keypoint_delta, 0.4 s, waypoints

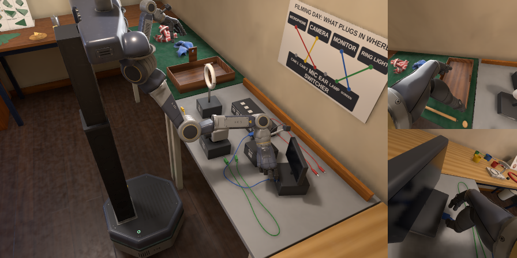R 327 935 756, 27 96 -1, -5 0 -100, 30, tips 14 24 124, 23 69 125, 5 70 125, -10 41 60, -22 40 54. L -95 650 1513, 36 91 -21, -51 0 -86, 96, tips 15 12 123, 21 -106 124, 4 -106 125, -13 -107 122, -28 -104 102. Base. Camera 1011, -1 67 75, 100 1 0

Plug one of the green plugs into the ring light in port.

R494478500500499500499499500t501500500i501500500m501499500r500500504l500499504 L500500500 B500500500
